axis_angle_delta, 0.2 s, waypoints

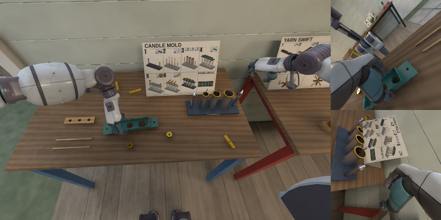R 648 -517 177, 34 -33 -88, 70 71 0, 45, tips 21 25 153, 30 90 155, 6 91 154. L 478 190 45, 4 -23 -97, 99 15 1, 52, tips 21 -22 153, 34 -94 155, 9 -94 155. Base. Head -3 55. Camera 103 -4 695, 57 -3 -82, -5 -100 0

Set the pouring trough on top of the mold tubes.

right position: -0.1 0.0 -0.2; rotation: 0.34 0.75 -0.57 0.5; gripper: 4.5; thumb: 0.0 -0.1 0.0; index: 0.0 0.0 0.0; middle: 0.0 0.2 0.0
left position: -0.1 0.0 1.6; rotation: -0.15 0.98 -0.12 0.2; gripper: 3.8; thumb: 0.2 -3.0 -0.7; index: -0.2 1.5 -0.3; middle: -0.1 1.6 -0.4
base: 0.0 0.0 0.0
head: 0.0 -0.1
